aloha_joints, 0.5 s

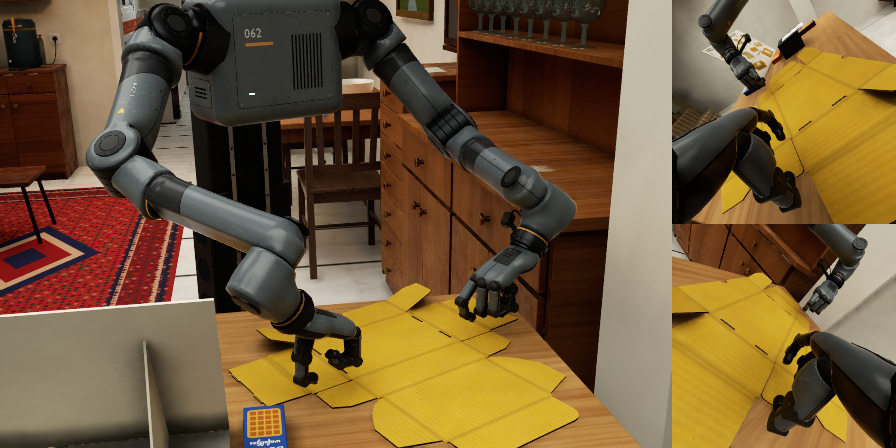R joints 35 40 -40 70 95 -68 -80, 565 -190 33, 0 8 -100, -1 100 8, 29, tips 17 15 108, 27 78 109, 6 44 75, -13 40 66. L joints 29 28 -29 73 77 -73 -73, 563 136 33, 0 -8 -100, 0 100 -8, 30, tips 17 -15 108, 27 -78 110, 6 -44 75, -13 -40 67. Torso joints 764. Base. Camera 1414 -721 589, -80 52 -30, 55 84 -3
[0.507, 0.488, -0.498, 1.277, 1.346, -1.269, -1.274, 0.31, 0.017, -0.015, 0.108, 0.027, -0.078, 0.110, 0.006, -0.044, 0.075, -0.013, -0.040, 0.067, 0.606, 0.698, -0.706, 1.215, 1.661, -1.179, -1.389, 0.31, 0.017, 0.015, 0.108, 0.027, 0.078, 0.109, 0.006, 0.044, 0.075, -0.013, 0.040, 0.066, 0.764, 0.000, 0.000, 0.000]

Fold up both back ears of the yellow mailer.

[0.513, 0.480, -0.501, 1.251, 1.347, -1.263, -1.289, 0.31, 0.017, -0.015, 0.108, 0.027, -0.078, 0.109, 0.006, -0.044, 0.075, -0.013, -0.040, 0.067, 0.609, 0.687, -0.707, 1.192, 1.660, -1.178, -1.404, 0.30, 0.017, 0.015, 0.108, 0.027, 0.078, 0.109, 0.006, 0.044, 0.074, -0.013, 0.040, 0.066, 0.764, 0.000, 0.000, 0.000]
